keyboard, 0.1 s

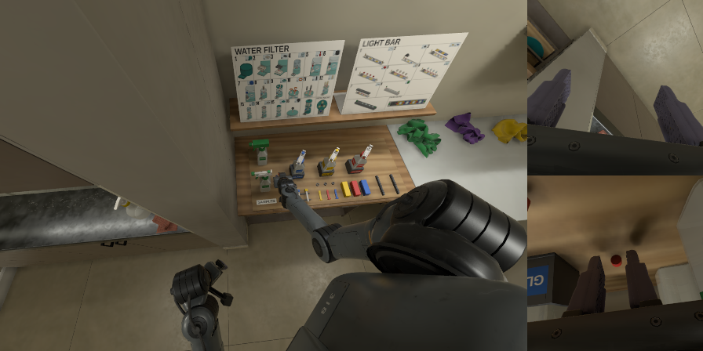R 94 994 461, -6 78 62, -100 0 -10, 26. L -173 738 -35, 0 100 0, -64 0 -77, 94. Base. Head -50 65. Camera 1886, 0 90 43, 100 0 0

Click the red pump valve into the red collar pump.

R> f2 w2 k3
